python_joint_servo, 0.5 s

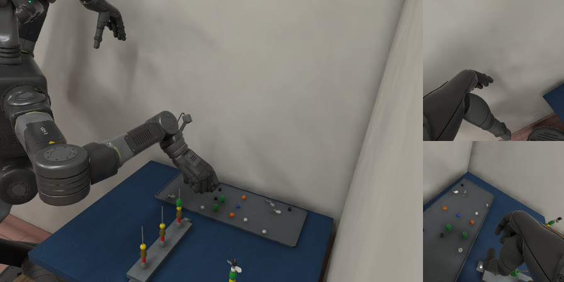R joints 98 91 -95 121 -128 81 -83, 412 -484 116, 14 9 -99, 50 -87 -1, 17, tips 17 24 106, 17 69 108, 6 43 74, -10 41 65, -21 39 60. L joints 161 -11 -92 72 119 -115 105, 299 -96 469, 1 10 -99, -85 -52 -6, 96, tips 15 12 123, 21 -106 124, 4 -106 125, -13 -107 122, -28 -104 102. Torso joints 242. Base. Camera -31 -1172 693, 50 74 -45, 84 -54 6
right.servo_j([1.711, 1.592, -1.660, 2.120, -2.242, 1.414, -1.446])
right.gripper.move(0.017)
right.move_thumb(0.017, 0.024, 0.106)
right.move_index(0.017, 0.069, 0.108)
right.move_middle(0.006, 0.043, 0.074)
right.move_ring(-0.010, 0.041, 0.065)
right.move_little(-0.021, 0.039, 0.060)
left.servo_j([2.806, -0.184, -1.609, 1.257, 2.069, -2.009, 1.825])
left.gripper.move(0.096)
left.move_thumb(0.015, 0.012, 0.123)
left.move_index(0.021, -0.106, 0.124)
left.move_middle(0.004, -0.106, 0.125)
left.move_ring(-0.013, -0.107, 0.122)
left.move_little(-0.028, -0.104, 0.102)
torso.move(0.242)
base.move(0.000, 0.000, 0.000)

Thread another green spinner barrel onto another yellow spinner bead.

right.servo_j([1.562, 1.306, -1.732, 1.881, -2.354, 1.403, -1.124])
right.move_thumb(0.017, 0.024, 0.107)
right.move_index(0.018, 0.069, 0.108)
right.move_middle(0.007, 0.043, 0.074)
right.move_ring(-0.010, 0.040, 0.066)
